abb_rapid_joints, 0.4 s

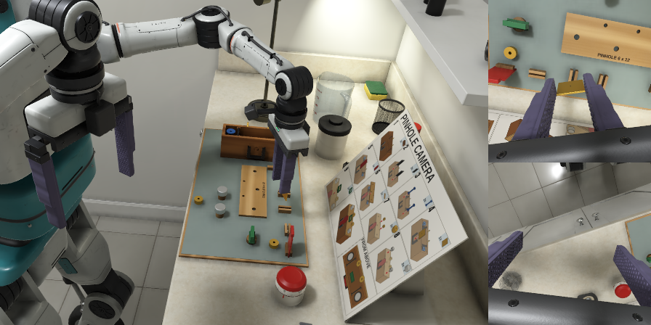R joints 131 48 -87 113 -49 108 -90, 312 -195 332, 0 0 -100, 29 96 0, 128. L joints 100 30 -100 75 98 -87 74, 558 187 113, 2 1 -100, -49 87 0, 39. Torso joints 361. Base. Camera 612 -649 789, -14 79 -60, 97 23 8
T_ROB_R: MoveAbsJ [131.5,48.2,-86.9,113.3,-49.2,108.3,-90.3], vmax, fine, tool0;
T_ROB_R: g_MoveTo 128.0;
T_ROB_L: MoveAbsJ [100.2,30.0,-100.1,75.5,98.3,-87.0,74.1], vmax, fine, tool0;
T_ROB_L: g_MoveTo 39.1;
Set_torso [361.3];
Set_base [0.0,0.0,0.0];

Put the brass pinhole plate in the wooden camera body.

T_ROB_R: MoveAbsJ [131.4,48.3,-86.9,113.5,-49.3,108.2,-90.3], vmax, fine, tool0;
T_ROB_L: MoveAbsJ [105.3,44.1,-103.9,88.0,98.8,-87.9,105.3], vmax, fine, tool0;
T_ROB_L: g_MoveTo 35.3;
Set_torso [362.3];
Set_base [-0.1,0.0,0.0];
